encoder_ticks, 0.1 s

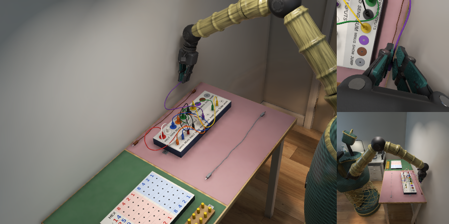R joints 141 18 -7 83 6 -50 83, 855 -426 161, 15 20 -97, 96 -25 10, 10. Torso joints 521. Base. Camera 189 974 1270, 37 -67 -65, -90 -42 -9
3647,2254,1970,2989,2111,1474,2997,10,521,0,0,2048

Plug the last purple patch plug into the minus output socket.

3687,2347,2016,2961,2151,1390,2959,0,520,0,0,2048
